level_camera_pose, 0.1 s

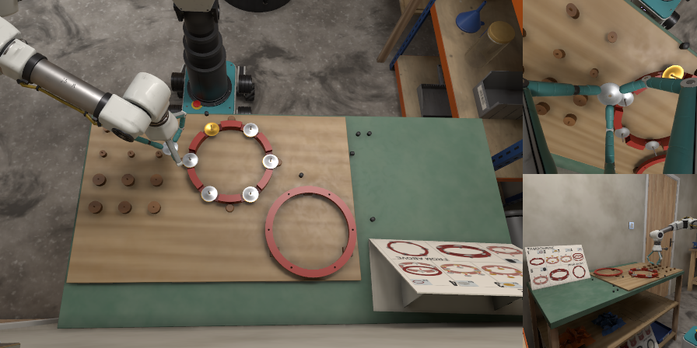R -201 964 404, 0 100 -1, 100 0 1, 35, tips 0 -23 166, 22 12 167, -21 12 167. Base. Camera 1020, 5 94 33, 100 -6 0
R450741351500600499600500501035t500500500i500500500m500500500 B500500500

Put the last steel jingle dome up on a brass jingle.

R464742363500600500600500501020t500501500i497498498m504498499
